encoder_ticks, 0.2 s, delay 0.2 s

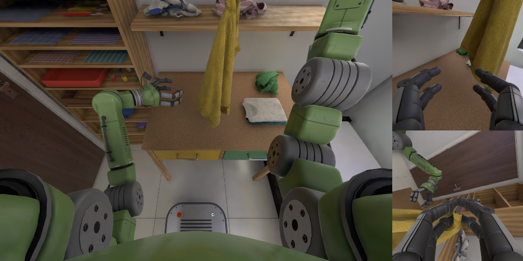R joints 16 64 59 14 157 -154 37, 559 -98 1432, -5 95 -29, 28 30 91, 0, tips 18 -4 146, 18 5 147, -18 8 145, -18 -9 145. L joints 13 -29 82 69 90 -95 67, 573 91 1092, 59 -74 -31, -78 -62 0, 64, tips 19 40 146, 18 -40 147, -18 -40 147, -18 40 146. Torso joints 675. Base. Head 0 57. Camera 104 -1 1508, 54 0 -84, 0 -100 0
2230,2778,2714,2211,3837,291,2472,0,18,-4,146,18,5,147,-18,8,145,-18,-9,145,2200,1713,2982,2835,3069,962,2814,64,19,40,146,18,-40,147,-18,-40,147,-18,40,146,675,0,0,2048,2047,2700

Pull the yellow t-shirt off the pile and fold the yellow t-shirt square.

2224,2824,2708,2109,3917,197,2482,0,18,22,130,18,-32,121,-18,-24,124,-18,24,124,2197,1736,2956,2844,3071,968,2816,64,19,40,146,18,-40,147,-18,-40,147,-18,40,146,680,0,0,2048,2047,2699
